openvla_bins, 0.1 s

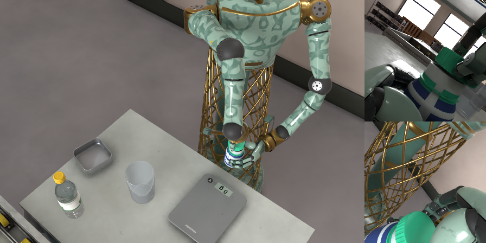R 176 65 1285, 0 63 78, 49 -68 55, 45, tips 13 10 105, 17 67 105, 4 67 105. L 168 108 1340, -99 1 13, 7 -76 65, 49, tips 18 -10 104, 17 -72 105, 3 -71 106. Camera 1182, -1 -63 -78

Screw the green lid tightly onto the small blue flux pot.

128 127 128 128 128 128 94 128 128 128 128 128 128 128 128 128 128 128 128 128 128 128 109 128 128 128 128 128 128 128 128 128
